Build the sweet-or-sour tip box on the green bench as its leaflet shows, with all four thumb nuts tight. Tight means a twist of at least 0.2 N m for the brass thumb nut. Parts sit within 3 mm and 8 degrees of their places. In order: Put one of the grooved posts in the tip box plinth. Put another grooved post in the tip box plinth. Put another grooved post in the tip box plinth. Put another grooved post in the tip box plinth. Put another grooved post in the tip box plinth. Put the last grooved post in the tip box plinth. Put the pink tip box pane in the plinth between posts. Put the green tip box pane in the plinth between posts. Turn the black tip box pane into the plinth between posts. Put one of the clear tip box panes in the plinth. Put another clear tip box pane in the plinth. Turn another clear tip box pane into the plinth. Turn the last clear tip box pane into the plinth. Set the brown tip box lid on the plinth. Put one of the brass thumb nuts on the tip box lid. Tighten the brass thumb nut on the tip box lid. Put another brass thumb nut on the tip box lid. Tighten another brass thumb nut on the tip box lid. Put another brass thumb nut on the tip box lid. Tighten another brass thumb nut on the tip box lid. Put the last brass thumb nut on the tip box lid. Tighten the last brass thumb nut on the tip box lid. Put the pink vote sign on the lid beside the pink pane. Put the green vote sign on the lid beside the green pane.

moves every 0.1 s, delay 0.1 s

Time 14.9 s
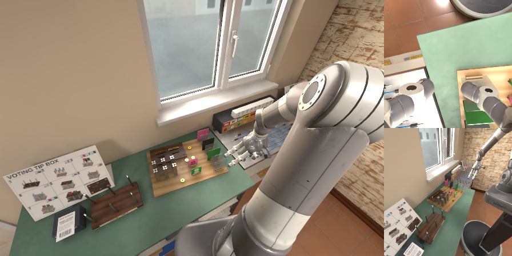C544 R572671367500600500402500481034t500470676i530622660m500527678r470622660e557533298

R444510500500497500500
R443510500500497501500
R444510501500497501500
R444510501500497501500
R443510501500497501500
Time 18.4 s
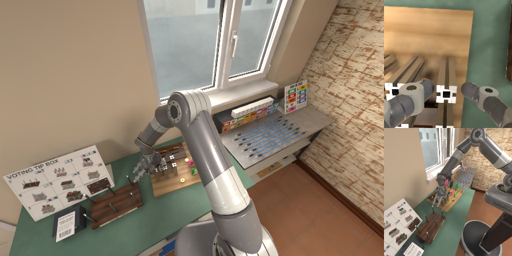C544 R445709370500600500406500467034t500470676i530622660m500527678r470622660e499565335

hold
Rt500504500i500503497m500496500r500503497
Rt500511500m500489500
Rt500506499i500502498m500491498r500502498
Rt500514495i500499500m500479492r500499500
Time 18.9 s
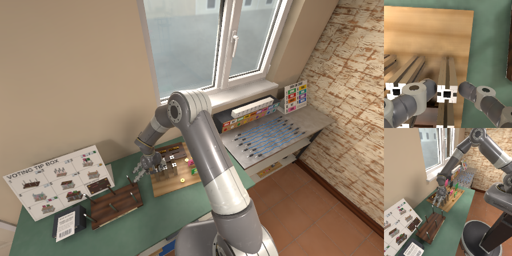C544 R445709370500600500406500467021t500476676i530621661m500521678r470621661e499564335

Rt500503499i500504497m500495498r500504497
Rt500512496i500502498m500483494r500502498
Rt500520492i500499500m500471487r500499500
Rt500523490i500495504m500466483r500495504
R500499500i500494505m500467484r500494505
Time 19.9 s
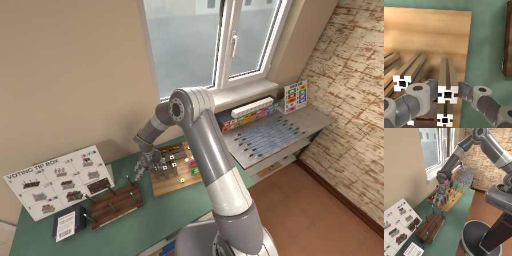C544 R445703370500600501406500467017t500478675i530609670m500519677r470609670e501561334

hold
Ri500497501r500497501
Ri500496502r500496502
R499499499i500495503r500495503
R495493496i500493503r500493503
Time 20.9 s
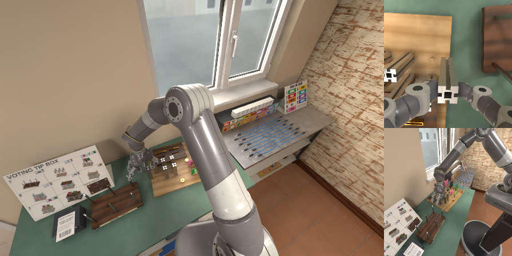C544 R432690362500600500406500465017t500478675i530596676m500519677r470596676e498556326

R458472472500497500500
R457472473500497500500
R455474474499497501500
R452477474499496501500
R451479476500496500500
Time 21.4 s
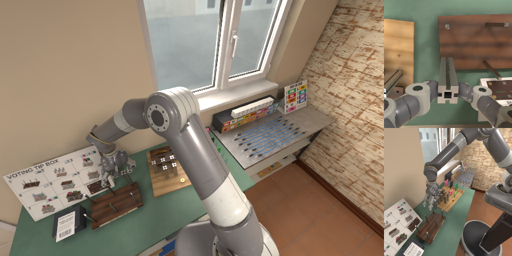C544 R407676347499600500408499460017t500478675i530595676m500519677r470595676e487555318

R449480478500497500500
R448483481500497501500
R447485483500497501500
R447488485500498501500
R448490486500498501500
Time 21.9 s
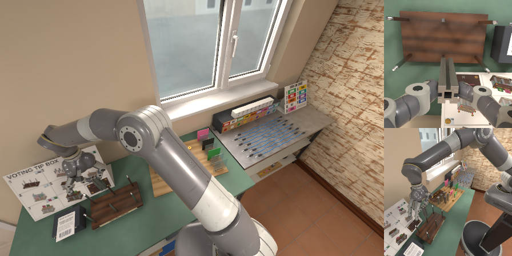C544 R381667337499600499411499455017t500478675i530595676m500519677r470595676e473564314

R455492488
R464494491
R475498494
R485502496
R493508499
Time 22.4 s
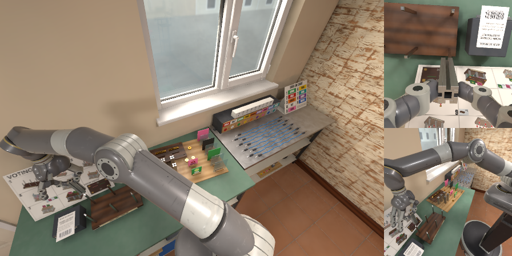C544 R361665332499600499411499454017t500478675i530595676m500519677r470595676e457581307

R498512501
R500508500
hold
hold
hold
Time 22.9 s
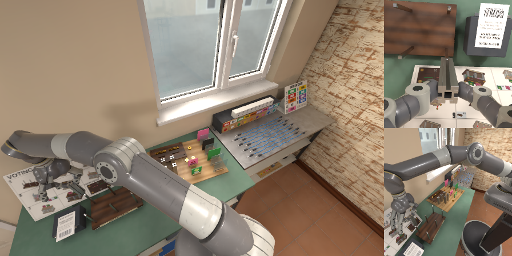C544 R359668332498600500411498454017t500478675i530595676m500519677r470595676e455584307

R500505501499500501500
R500511501
R501513501
R500511500
R500510500
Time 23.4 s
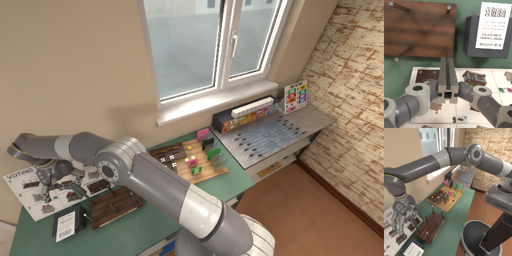C544 R359673332498600499411497454017t500478675i530595676m500519677r470595676e455586308

R500509500
R501506501
hold
hold
hold
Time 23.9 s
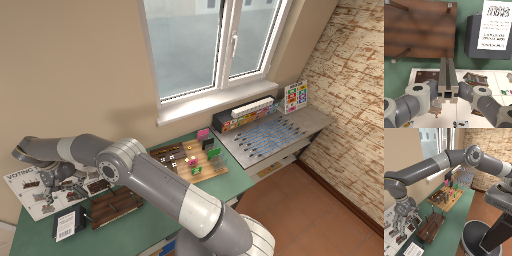C544 R359677332497600499411497454017t500478675i530595676m500519677r470595676e455587308

R500510499
R500522500
R500534500
R500539500
R501541499
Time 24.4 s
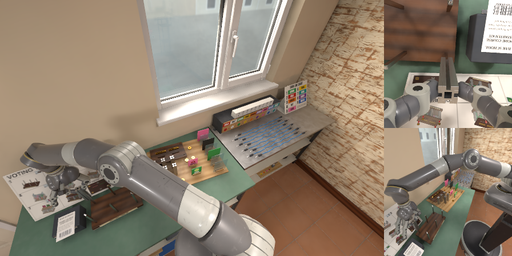C544 R359688332498600499411497454017t500478675i530595676m500519677r470595676e453591309

R500538500
R500529500
R501519500
R501509500
hold
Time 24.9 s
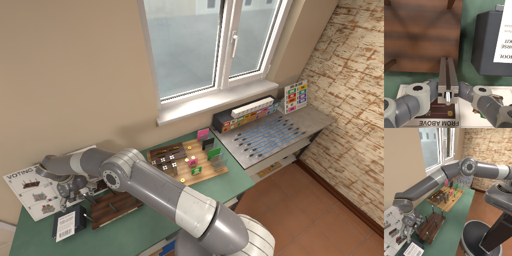C544 R359705332497600499411497454017t500479675i530595676m500519677r470595676e451601310

hold
R500501500t500516494m500474489
Rt500506498m500491497
Rt500499500m500501500
Rt500498500m500502500
Rt500497500m500503500
Rt500496500m500503500
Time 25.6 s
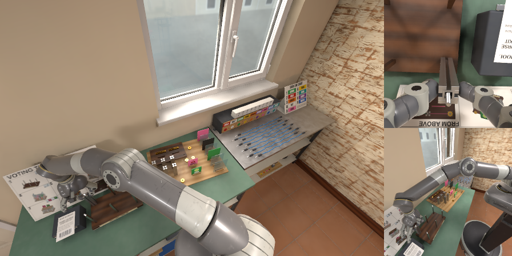C544 R359705332497600499411497454022t500477675i530595676m500521677r470595676e451601310

Rt500494500i500515492m500506500r500515492
Ri500517491m500505500r500517491
Rt500497501i500520487r500520487
Ri500515489r500515489
R500497500i500513490r500513490
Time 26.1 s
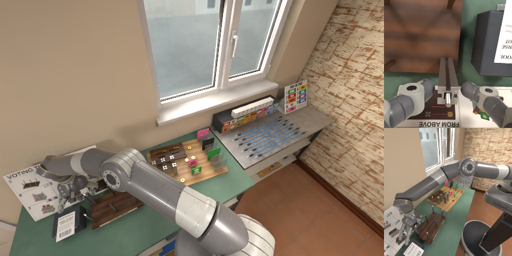C544 R359705332497600499411497454033t500471675i530613666m500527678r470613666e451601310

R500489500i500509493r500509493
R501480500e503490503
R501475500m500500501
R501476501i500501499r500501499
R503481503
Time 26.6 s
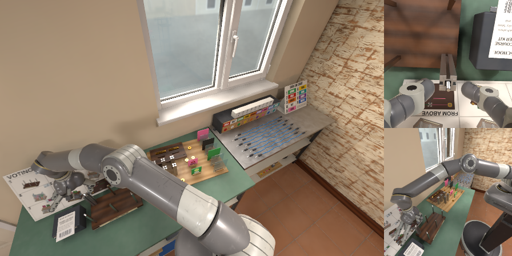C544 R359696332497600499411497454034t500471676i530624658m500528678r470624658e452597311

R508487506
R516488512
R524486519500501499500
R531483524500502499500
R537482529500502500500
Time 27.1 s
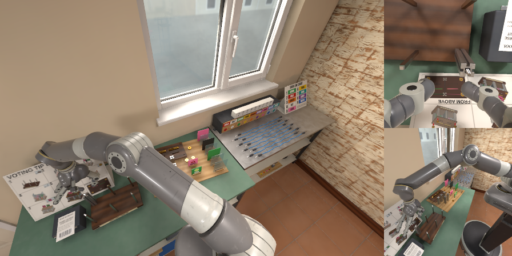C544 R368688339498600499411498455034t500471676i530624657m500528678r470624657e458587314

R542486532500503500500
R545491532500503499500
R546497531500503498500
R547501530500503498500
R548506530500503499500
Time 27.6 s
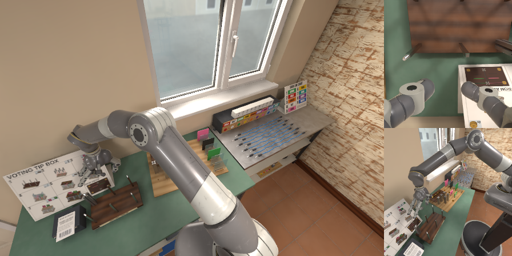C544 R395683358498600500408498460034t500471676i530624657m500527678r470624657e478570325

R548508530500503499500
R547511529500503499500
R547513527500503499500
R547513527500502499500
R546513527500502499500
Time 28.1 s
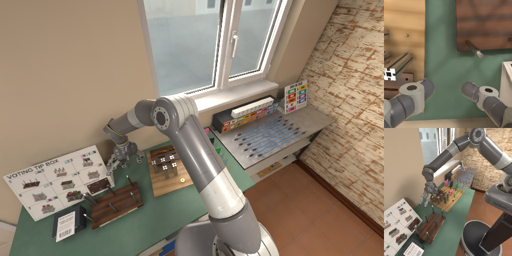C544 R419689372499600500407499464034t500471676i530624657m500527678r470624657e490565331

R541513524500502499500
R535512520
R527510515
R519509511
R510510506500501500500
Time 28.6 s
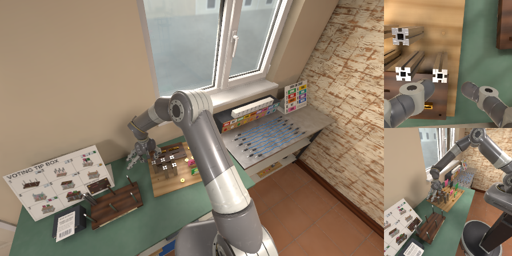C544 R438695383500600500406500466034t500471676i530624657m500527678r470624657e500565336

R503510502
R501507500
R500502500
hold
hold
R500510500
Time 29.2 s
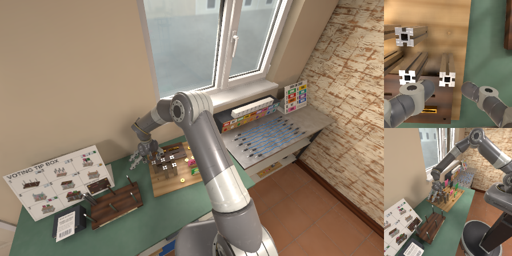C544 R440699384500600500406500467034t500471676i530624657m500527678r470624657e501567338

R500520500500499500500
R500523500
R500519500
R500511499
hold
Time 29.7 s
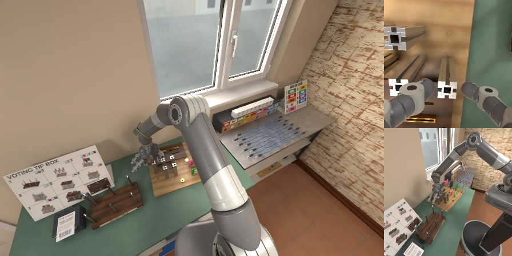C544 R440708384500600500406500466034t500471676i530624657m500527678r470624657e499572341

R500500500
hold
Rt500504500m500495500
Rt500511500m500494500
Rt500507500m500494500
Rt500505500m500494500
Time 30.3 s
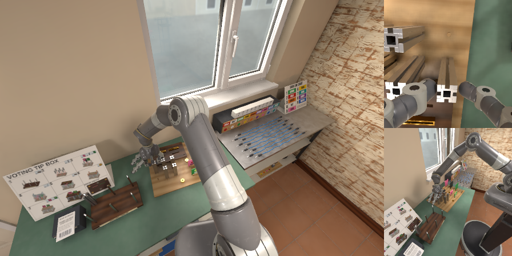C544 R440709384500600500406500466024t500476676i530624657m500523679r470624657e498573341

Rt500501500m500498500
Rt500509497i500497503m500486495r500497503
Rt500517493i500493506m500475489r500493506
Rt500520491m500471486
R500498500t500518493i500492506m500474488r500492506
R500492500i500492506r500492506
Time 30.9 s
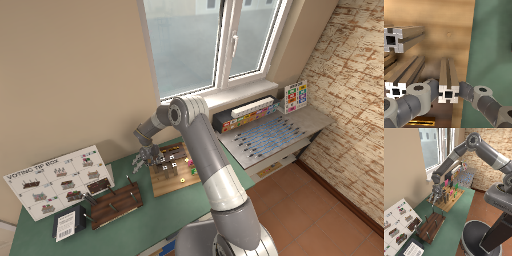C544 R440709384500600500406500466017t500479675i530619662m500520678r470619662e498573341

R500485500i500492506r500492506e506492498
R500481500i500492505r500492505e507490497
R501482500i500492505r500492505
R500489500i500492505r500492505
R500496500i500492505r500492505
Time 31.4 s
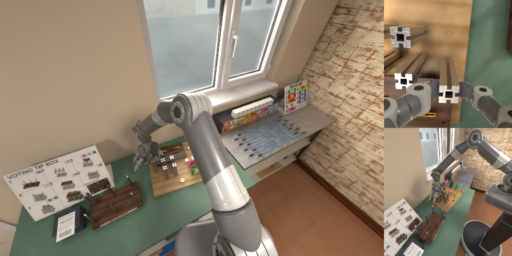C544 R440702384500600500406500466017t500479675i530607670m500520678r470607670e501569339

hold
hold
R497494495
R492488490
R487482482
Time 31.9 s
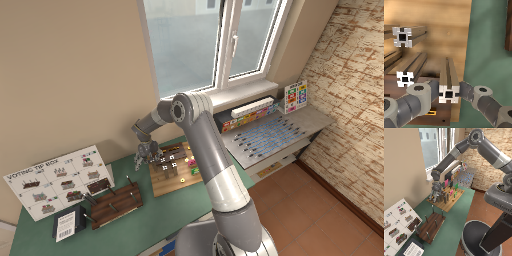C544 R439700383500600500406500466017t500479675i530600675m500520678r470600675e501568338

R482478476
R477473469500499500500
R474470465500498500500
R471470462499498500500
R470471462499498500500
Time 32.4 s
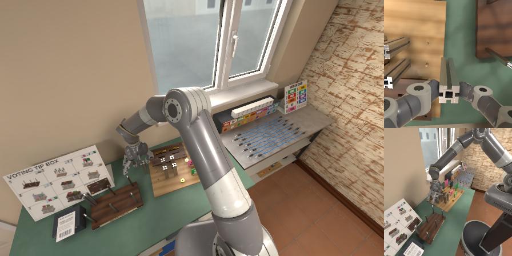C544 R427685367499600500407500464017t500479675i530600675m500520678r470600675e496557327

R469474462499497500500
R467476460499497500500
R466479460499497501500
R465482460500497501500
R464485460500497500500
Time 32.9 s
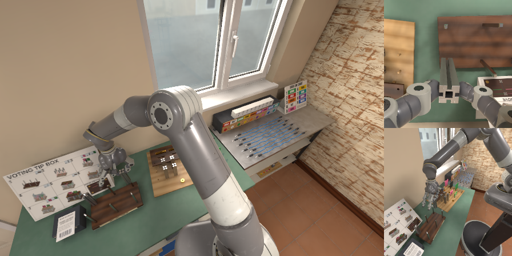C544 R410673348499600499408498460017t500479675i530600675m500520678r470600675e491553319

R462487460499497501500
R462490459499497501500
R463491460
R463492461500498501500
R464494463499498501500
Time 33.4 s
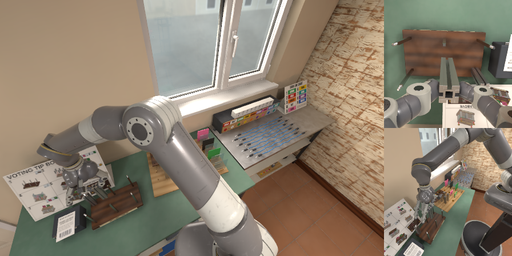C544 R389666325498600499410498456017t500479675i530600675m500520678r470600675e479556310

R470495469
R476497476
R484500483
R490504489
R496509496
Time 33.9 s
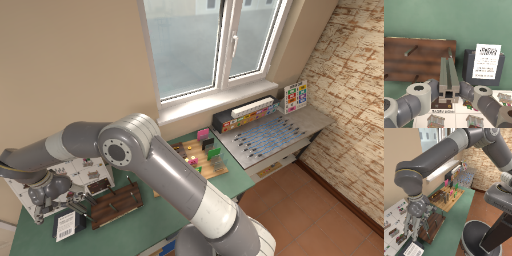C544 R374665309498600498411497454017t500479675i530600675m500520678r470600675e468562304

R499511499
R500507500
R500502500
hold
R501499500
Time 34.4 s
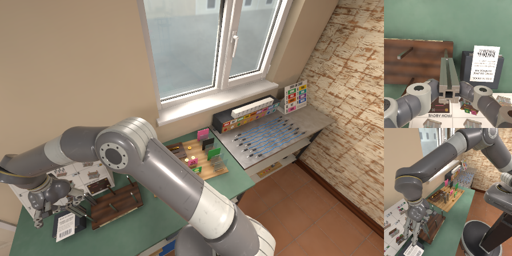C544 R372669308497600498411497454017t500479675i530600675m500520678r470600675e466564304

hold
hold
R500505500
R500510500501499500500
R501513500
R501512500
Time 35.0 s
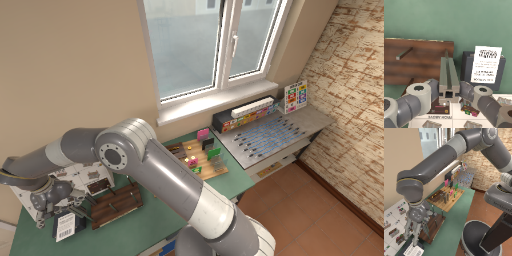C544 R372672308497600498412497453017t500479675i530600675m500520678r470600675e466565304

R501511500
R500509500
R500505500
hold
hold
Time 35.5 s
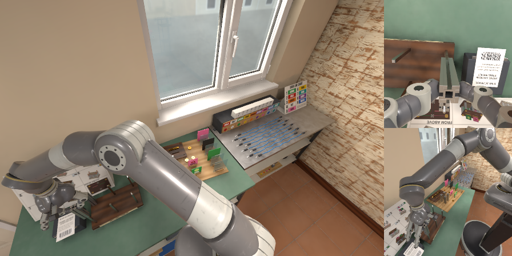C544 R372677308497600499412497453017t500479675i530600675m500520678r470600675e464567305

hold
hold
R500510500
R500522500
R500534500
R500540501
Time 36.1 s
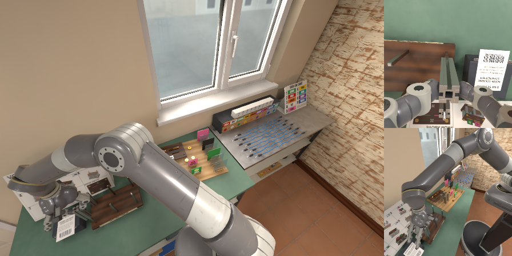C544 R372684308498600499412497453017t500479675i530600675m500520678r470600675e463570305

R501541500
R501538500
R501529500
R500519500
R500509500
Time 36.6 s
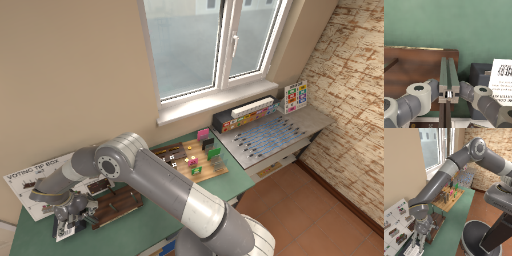C544 R372704308498600498412497453017t500479675i530600675m500520678r470600675e457580307

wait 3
Rt500508497m500486495
Rt500499500m500499500
Rt500498500m500501500
Rt500497500m500502500
Rt500497500m500503500
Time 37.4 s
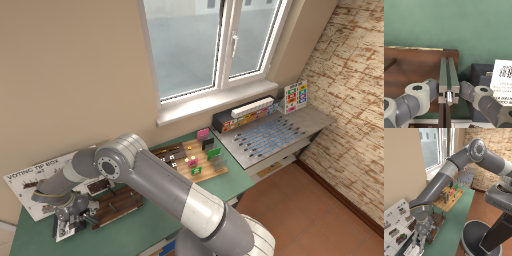C544 R372705308497600499412497453021t500477676i530600675m500522678r470600675e457581307

Rt500494500i500507496m500506500r500507496
Rt500494500i500514491r500514491
Ri500519487r500519487
Ri500517488m500501500r500517488
Ri500512491r500512491
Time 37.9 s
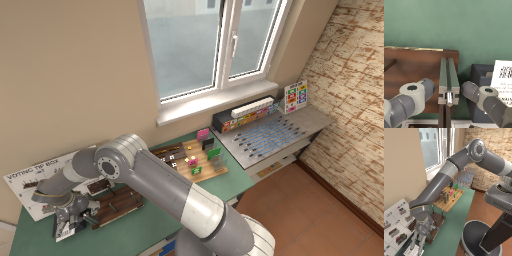C544 R372705308497600499412497453033t500471676i530615665m500528678r470615665e457582307

R500494500i500507494r500507494
R500484500
R501477500
R501474500i500503497r500503497
R502478502i500504496r500504496e508490503
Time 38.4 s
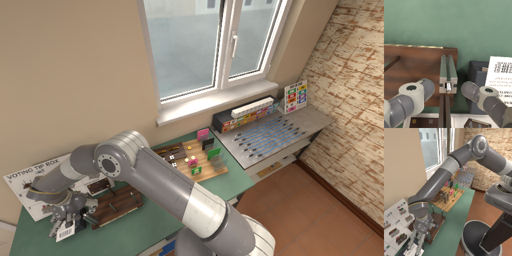C544 R372698308497600499412497453034t500470676i530621660m500528678r470621660e458578307

R505485504
R512490509
R520489514i500505496r500503497
R528488520
R536488526499501500500i500503497
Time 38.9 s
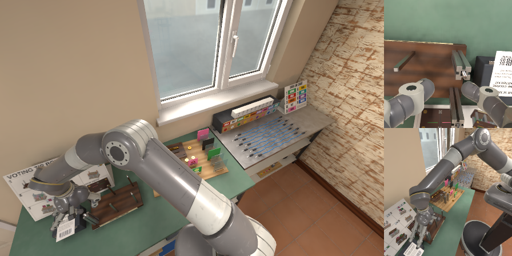C544 R379689313497600499412497453034t500470676i530624658m500528678r470621660e465571309

R541489530500502499500
R544492533500503499500r500503497
R544496534500504499500
R545500535500504498500
R545502535500504498500r500503497
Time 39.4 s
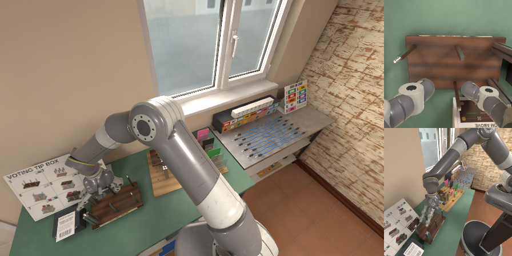C544 R402685331497600499409497458034t500470676i530625656m500528678r470620661e481559316

R544504535500504499500
R544506535501504499500r500503497
R544507535501504498500r500503497
R543507535500503498500r500503497
R544509535500503499500r500503497
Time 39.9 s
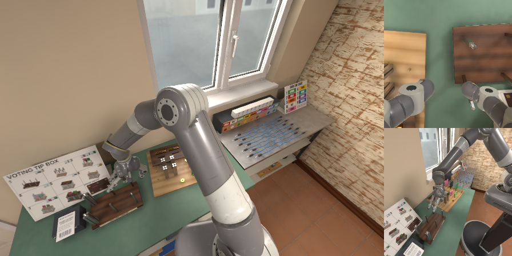C544 R427688350499600500407499464034t500470676i530625656m500528678r470617663e495553322

R544509535
R543509534r500505496
R540509532r500506495
R536509529
R528508523r500505496
